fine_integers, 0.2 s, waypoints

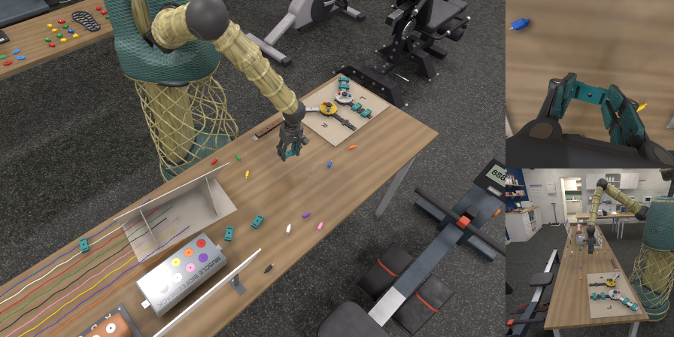R 642 -393 111, 0 -1 -100, -72 -70 0, 55. Base. Camera 770 -1349 1232, -17 59 -79, 96 29 0
64150,-39267,11133,28878,-12244,38,5495,0,0,0

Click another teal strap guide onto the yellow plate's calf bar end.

63875,-32913,11084,29947,-9424,7,4532,7,1,2
